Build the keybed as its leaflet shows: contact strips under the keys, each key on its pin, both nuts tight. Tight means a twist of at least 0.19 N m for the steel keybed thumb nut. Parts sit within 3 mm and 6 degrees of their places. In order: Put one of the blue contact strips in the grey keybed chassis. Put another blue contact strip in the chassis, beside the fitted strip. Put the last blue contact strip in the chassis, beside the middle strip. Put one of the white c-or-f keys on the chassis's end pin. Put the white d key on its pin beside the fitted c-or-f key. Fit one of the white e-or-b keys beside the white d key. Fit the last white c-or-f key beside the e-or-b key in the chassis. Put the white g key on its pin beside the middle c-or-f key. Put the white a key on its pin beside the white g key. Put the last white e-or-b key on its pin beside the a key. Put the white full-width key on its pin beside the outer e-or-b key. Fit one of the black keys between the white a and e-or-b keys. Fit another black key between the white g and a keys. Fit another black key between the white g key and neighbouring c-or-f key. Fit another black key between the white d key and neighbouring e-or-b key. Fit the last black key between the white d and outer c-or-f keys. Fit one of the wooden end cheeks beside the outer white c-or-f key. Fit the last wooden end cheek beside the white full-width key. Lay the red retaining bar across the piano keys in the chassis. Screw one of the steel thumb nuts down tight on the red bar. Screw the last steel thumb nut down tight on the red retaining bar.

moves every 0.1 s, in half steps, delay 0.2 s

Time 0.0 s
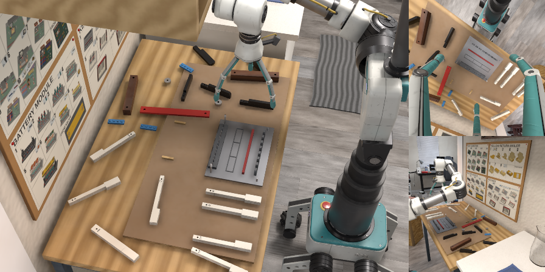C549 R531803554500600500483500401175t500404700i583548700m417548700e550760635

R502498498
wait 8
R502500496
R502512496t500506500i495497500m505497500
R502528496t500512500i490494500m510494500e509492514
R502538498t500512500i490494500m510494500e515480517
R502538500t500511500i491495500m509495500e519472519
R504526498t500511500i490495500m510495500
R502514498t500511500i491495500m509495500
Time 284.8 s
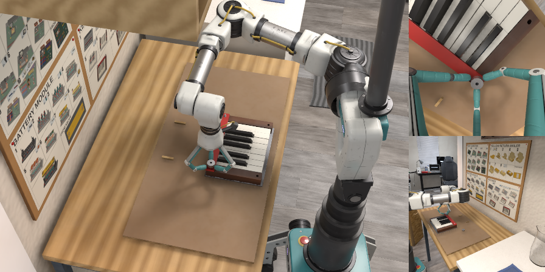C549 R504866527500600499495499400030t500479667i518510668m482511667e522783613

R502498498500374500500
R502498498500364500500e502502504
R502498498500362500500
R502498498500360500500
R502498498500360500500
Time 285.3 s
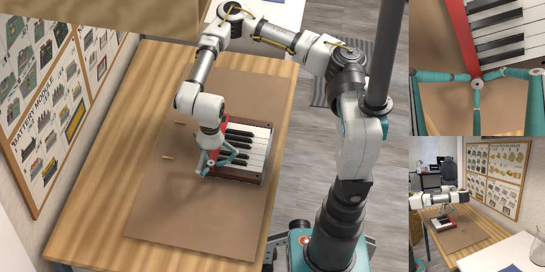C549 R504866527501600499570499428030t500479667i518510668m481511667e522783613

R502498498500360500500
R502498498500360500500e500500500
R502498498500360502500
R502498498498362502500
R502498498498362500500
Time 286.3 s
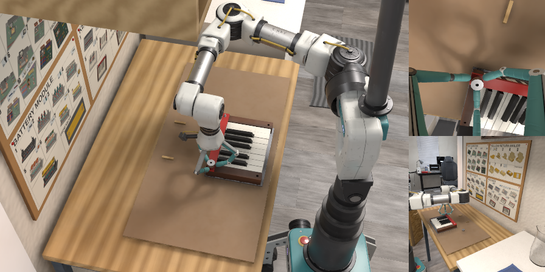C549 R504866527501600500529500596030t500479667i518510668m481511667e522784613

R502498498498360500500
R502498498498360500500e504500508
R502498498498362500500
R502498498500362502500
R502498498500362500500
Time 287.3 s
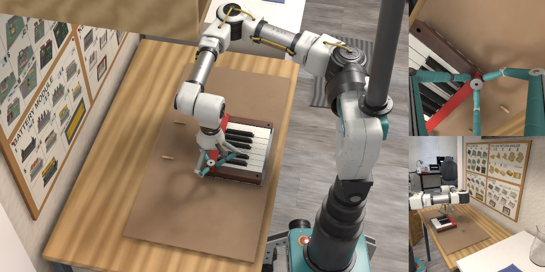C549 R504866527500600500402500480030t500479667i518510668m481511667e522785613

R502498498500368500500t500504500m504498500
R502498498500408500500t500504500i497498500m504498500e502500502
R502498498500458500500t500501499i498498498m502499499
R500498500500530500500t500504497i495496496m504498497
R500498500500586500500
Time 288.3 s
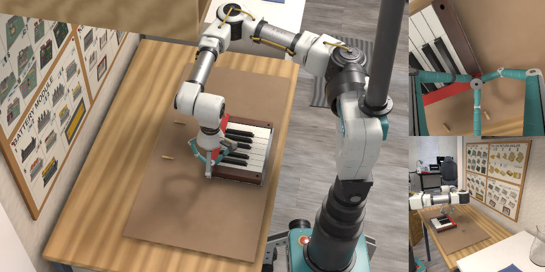C549 R504866527500600500402500480021t500483667i514508667m486509667e522785613

R502496498500638500500
R502496498500638502500e502496504
R502496498500640502500
R502496496502640500500
R502496496500640500500
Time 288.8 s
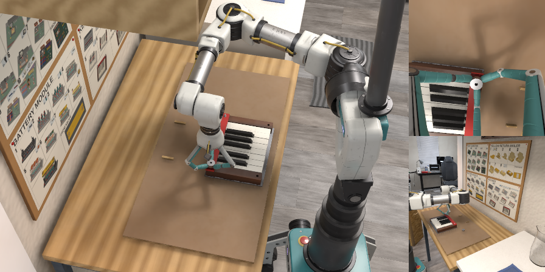C549 R504866527500600500432500574020t500483666i513508667m486509666e522785613

R502496496500640500500e502498502
R502496496500640500500
R502496496502640500500
R502496496502640500500
R500496496502640500500e500496500
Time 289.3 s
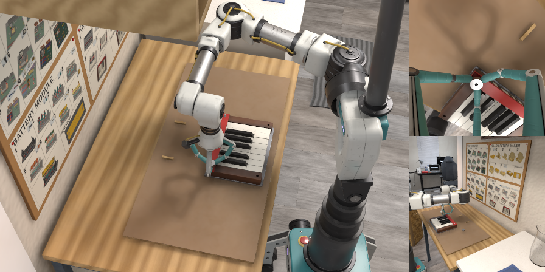C549 R504866527501600500529500596020t500483666i513508667m486509666e522785613

R500496496500640500500
R500496496500638500500
R500496496502638500500t500504498m505494497
R500496496502640500500e502496504
R500496496502640500500
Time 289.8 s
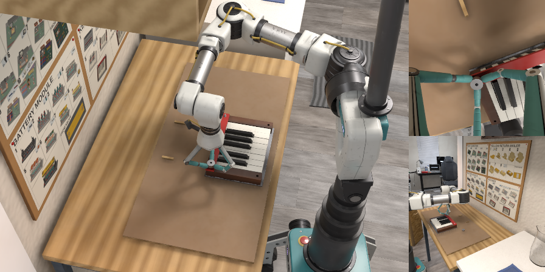C549 R504866527501600500599499514020t500483666i513509667m486509666e522784613

R500496498500640500500
R500496498500640500500
R498496498500640500500e502496502
R500496498502640500500
R500496498502640498500
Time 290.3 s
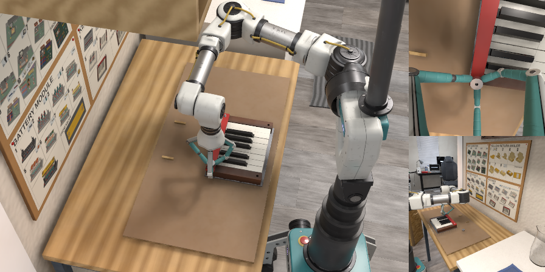C549 R504866527500600499562499422020t500483666i514508667m486509666e522784613

R500496498500632498500t500503499i495496497m503496498
R500496500500594500500t500501499i498499499m501499499
R500496500500550500500t500500499i500501500m500501500
Rt500499500i501501500m499501500
Rt500498500i501501500m498500500
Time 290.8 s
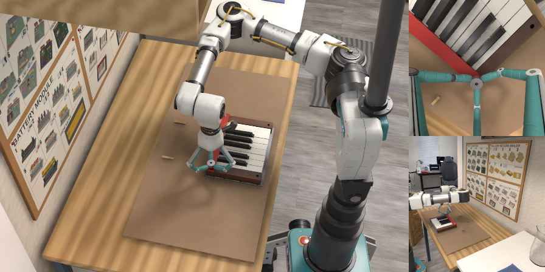C549 R504866527500600500496500400022t500482666i515509667m486510667e522784613

Rt500498500i501501500m497501500
hold
Ri501501499
hold
Ri501501500
Rt500500501i501500500m499500500
Rt500499501
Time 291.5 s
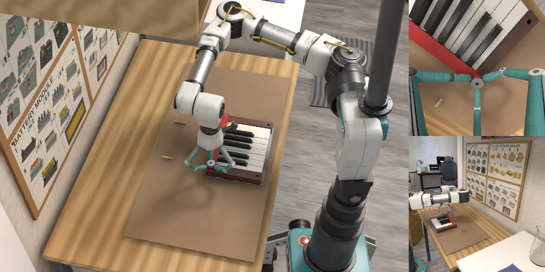C549 R504866527500600500495500400029t500479667i518511667m482511667e522784613

Ri501500500
hold
R502498498500492500500e502494502
R502498498500456500500
R502496498500414500500
R502498498500384500500
R502498498500372500500
R502498498500368500500m499500501e502502506
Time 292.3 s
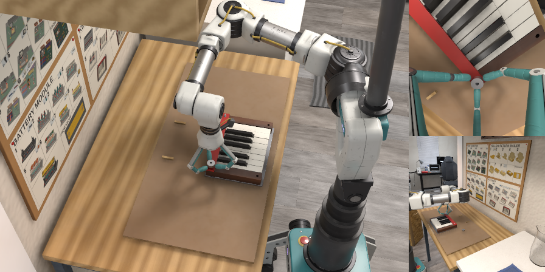C549 R504866527501600500542499409029t500479667i518511667m482511667e522783613

R502498498500368500500
R502498498500368500500
R502498498498368500500
R502498498498366500500e502502504
R502498498498368502500
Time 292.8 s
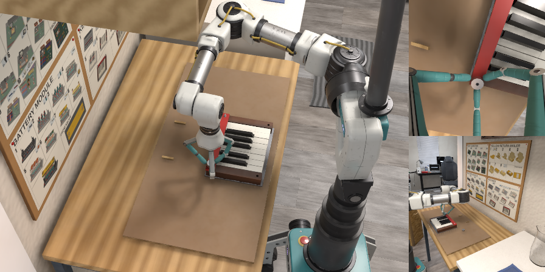C549 R504866527501600500597499475030t500479667i518511667m481511668e522784613

R502498498500368502500
R502498498500368502500
R502498498500368500500
R502498498500368500500e502502502
R502498498500368500500
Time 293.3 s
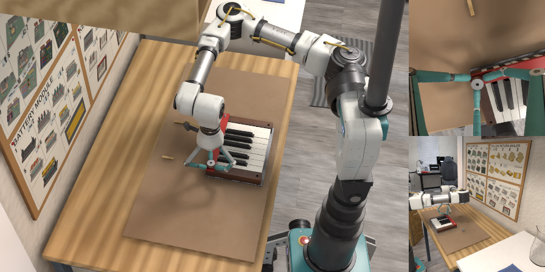C549 R504866527501600500574499567030t500479667i518511667m481511668e522785613

R502498498500366500500
R502498498500366500500
R502498498500368500500e502502506
R502498498498368500500
R502496498498368500500
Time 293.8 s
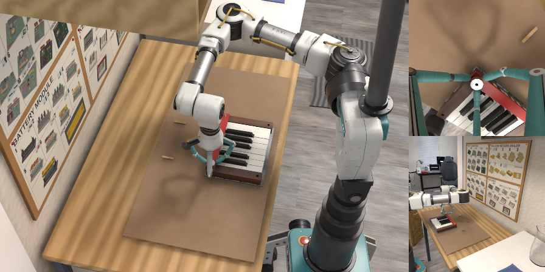C549 R504866527501600501485499599030t500479667i518511667m481511668e522785612

R502498498500368500500
R502498498500368500500e502500504
R502498498500368500500
R502498498500368500500
R502498498500368500500
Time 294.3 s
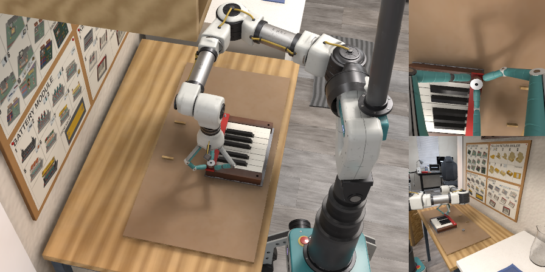C549 R504866527500600500410500543030t500479667i518511667m481511668e522785613

R502498498500366500500e502502506
R502498498500366500500
R502498498500374500500
R502498498500412500500
R502498498500454500500
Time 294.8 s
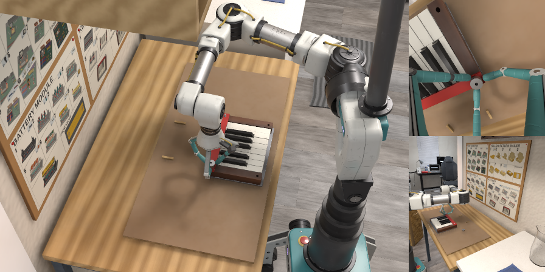C549 R504866527500600500414500449030t500479667i518511667m481511668e522785613

hold
hold
hold
Rt500502501i498499501m503498500
Rt500504501i496498501m505497500
Rt500505500i496497500
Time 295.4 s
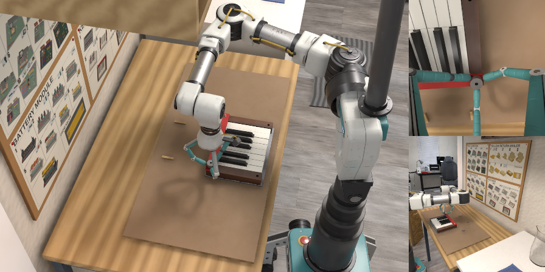C549 R504866527500600500426500432029t500479667i518511667m482510668e522786613

Rt500506500i495497500m505497500
Rt500504497i496497497m505497497
Rt500510493i488493493m512493492
Rt500513491i485491490m516491489
Ri486492491m514491491
R502496498500508500500
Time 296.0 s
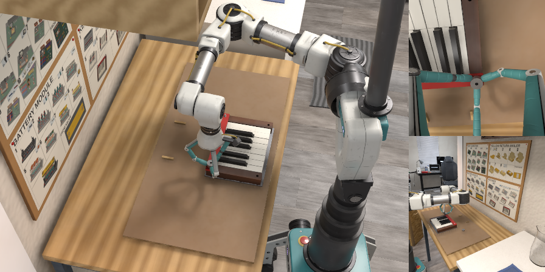C549 R504867527500600500426500432019t500484667i513508667m487508667e522786613

R502496498500546500500
R502494498500588500500e504494506
R502496498500622500500
R502494498500634500500
R502496498500638500500t500514492i485490490m515489490
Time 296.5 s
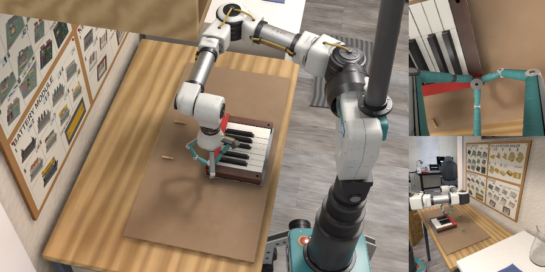C549 R504867527500600500409500458019t500484666i513508667m487509667e522785613

R500494498500638498500t500515491i483489489m517488489e502498504
R502494498502638498500t500517489i481488487m519487487
R502494498502638498500
R502494496502638500500
R500494496500638500500i482488488e502496502
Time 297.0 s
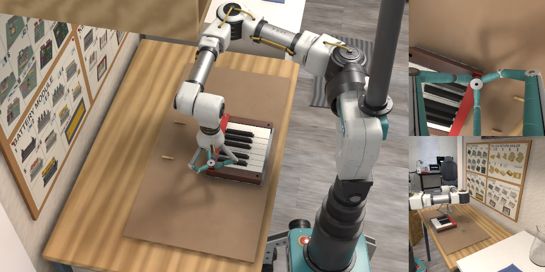C549 R504867527501600500417501555018t500484666i513508666m487508666e522785613

R500494496500638500500
R500494496500634500500
R500494498502610500500
R500494498502582500500
R500494496502560500500
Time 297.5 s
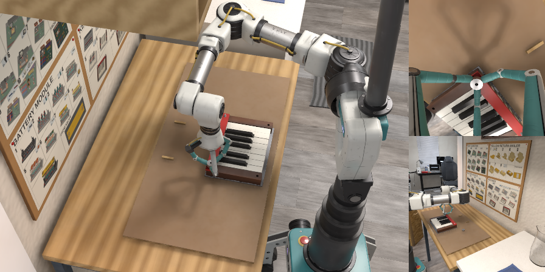C549 R504867527501600499502501600018t500484666i512508666m487509666e522785613

R500494496500554500500
R500494496500552500500
R500494498500552500500m518486487e504496506
R500494498500550500500
R500494498500550500500
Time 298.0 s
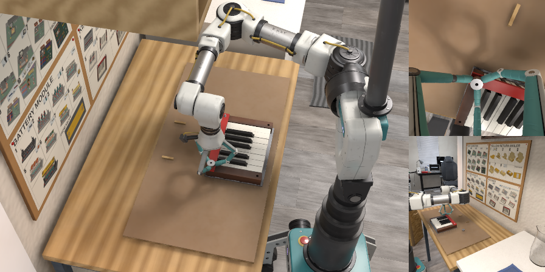C549 R504867527500600499547500588018t500485666i512509666m487509666e522785613

R500494498500550500500
R500494498500550498500
R500494498500550498500
R500494498502552500500
R500494498502552500500
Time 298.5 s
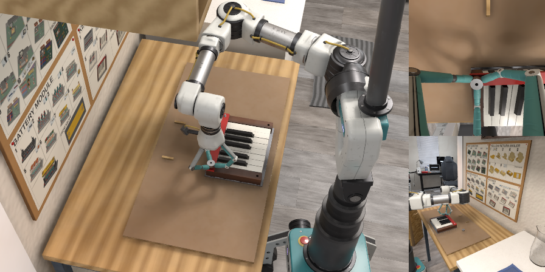C549 R504867527501600499578500562018t500484666i512509666m487508666e522785614

R500494498502552500500e502494504
R500494498500550500500
R500494498500550500500
R500494498500550500500t500516490m518485486
R500494498500552500500
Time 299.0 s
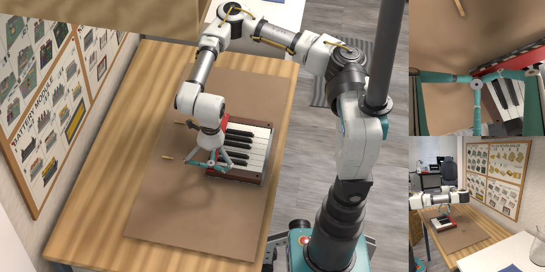C549 R504867527500600499595500532018t500484666i512509666m487508666e522784613

R500494498500552500500
R498494498500552500500
R498494498500550500500
R498494498500550500500e502494502
R500494498500550500500
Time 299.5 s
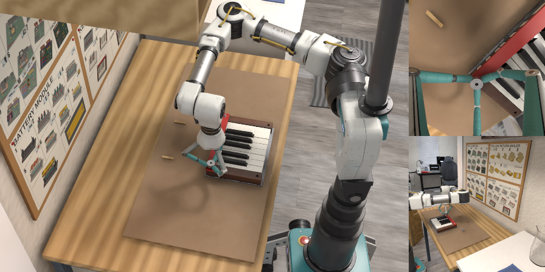C549 R504867527500600499600500494018t500484666i513508666m487508666e522785613

R500494498500552498500
R500494498500552498500
R500494498500552498500
R500494500502552500500
R500494500502552500500
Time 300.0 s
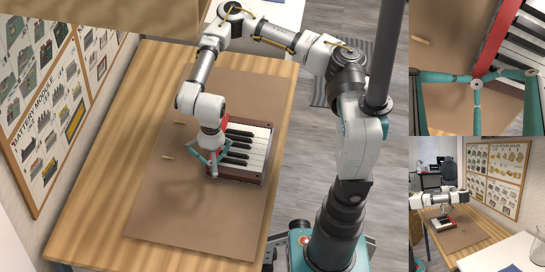C549 R504867527500600499591499458018t500484666i513508666m487509666e522784613

R500494500502552500500
R500494500500552500500
R500494500500552500500t500516491i481489487m516483486
R500494500500552500500e504494508
R500494500500552500500
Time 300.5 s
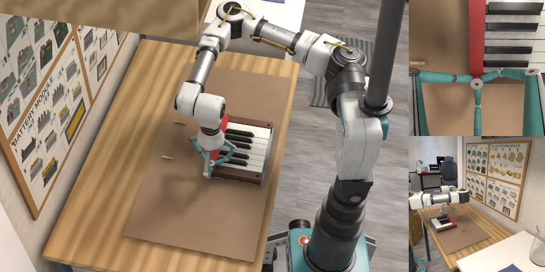C549 R504867527500600499568499427018t500484666i514507667m489510666e522784613

R502494500500550500500i479491487m516482486
R504494500500540500500i477491486m516488489
R504494500500530500500
R504494500500522500500
R504494500500518500500
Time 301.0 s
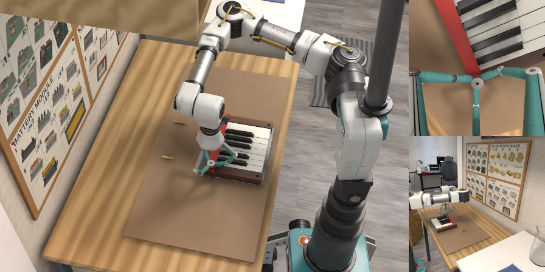C549 R503867527500600499540499408018t500485666i517505667m488505665e522783613

R506494500500518500500i476493486m515489490
R506494500500518500500
R506494500500518500500
R506494500500518500500
R506494500500518500500i475494486
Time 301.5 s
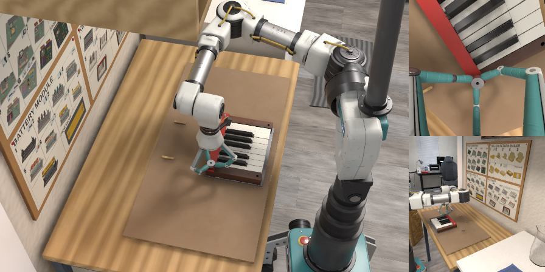C549 R503867527500600499527499404018t500485666i517505667m488506665e522783613

R506494498500518500500
R506494498502518500500
R506494498502518500500
R506494498500518500500i474495485
R506494498500518500500
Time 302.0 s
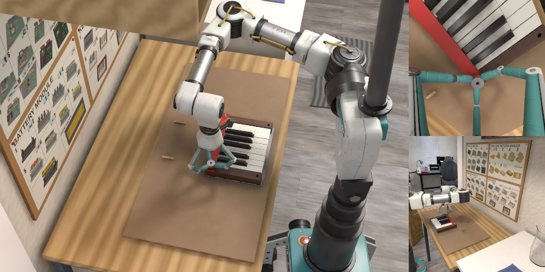C549 R503867527500600499515499401018t500485666i517505667m489506665e522783613

R506494498500518500500
R506494498500518500500
R506494498500518500500
R506494498500518502500i473496484
hold
